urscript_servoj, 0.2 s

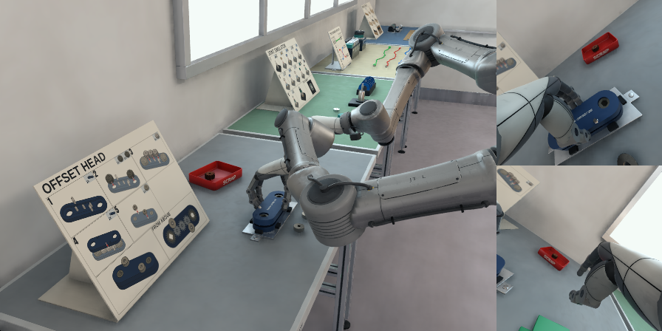R joints 75 77 -111 128 -10 -67 123, 631 -296 114, 49 -5 -87, 87 -9 49, 20, tips 14 26 134, 16 77 135, 7 47 80, -11 43 71. L joints 65 21 -55 85 -148 85 -117, 659 -67 44, 1 0 -100, -100 6 -1, 52, tips 13 -16 134, 24 -83 136, 7 -84 136, -11 -84 131. Torso joints 719. Base. Camera 349 1083 654, 29 -88 -39, -95 -31 1
servoj([1.3172, 1.3440, -1.9440, 2.2315, -0.1761, -1.1628, 2.1424]) # right
rq_move(206) # right
set_thumb([0.014, 0.026, 0.134]) # right
set_index([0.016, 0.077, 0.135]) # right
set_middle([0.007, 0.047, 0.080]) # right
set_ring([-0.011, 0.043, 0.071]) # right
servoj([1.1414, 0.3636, -0.9630, 1.4889, -2.5778, 1.4776, -2.0435]) # left
rq_move(128) # left
set_thumb([0.013, -0.016, 0.134]) # left
set_index([0.024, -0.083, 0.136]) # left
set_middle([0.007, -0.084, 0.136]) # left
set_ring([-0.011, -0.084, 0.131]) # left
set_torso([0.719])
set_base([0.000, 0.000, 0.0000])

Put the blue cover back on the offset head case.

servoj([1.3177, 1.3448, -1.9439, 2.2329, -0.1759, -1.1635, 2.1421]) # right
set_thumb([0.015, 0.026, 0.134]) # right
set_index([0.016, 0.076, 0.135]) # right
set_ring([-0.011, 0.044, 0.071]) # right
servoj([1.1482, 0.3702, -0.9717, 1.4921, -2.5679, 1.4763, -2.0357]) # left
rq_move(164) # left
set_thumb([0.015, -0.060, 0.119]) # left
set_index([0.023, -0.059, 0.130]) # left
set_middle([0.006, -0.070, 0.132]) # left
set_ring([-0.010, -0.078, 0.131]) # left
